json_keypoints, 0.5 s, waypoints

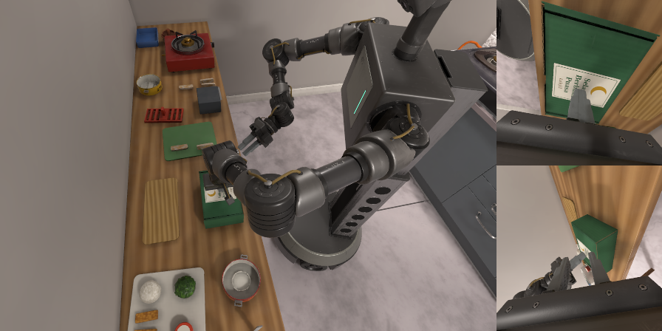R 483 107 140, 63 67 -38, -40 -14 -91, 35. L 542 268 95, 8 -22 -97, 94 34 0, 0. Base. Camera 397 737 931, 6 -58 -82, -99 -15 4
{"right": {"points": [407.4, 26.3, 185.2, 494.4, 111.1, 164.7, 472.5, 103.4, 114.6]}, "left": {"points": [531.9, 295.1, 211.1, 551.0, 271.6, 94.6, 532.2, 264.8, 94.6]}, "base": [0.0, 0.0, 0.000]}

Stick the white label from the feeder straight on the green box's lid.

{"right": {"points": [407.2, 25.8, 186.1, 494.2, 110.5, 165.6, 472.3, 102.8, 115.4]}, "left": {"points": [498.5, 283.1, 197.8, 517.5, 259.6, 81.2, 498.7, 252.8, 81.2]}}
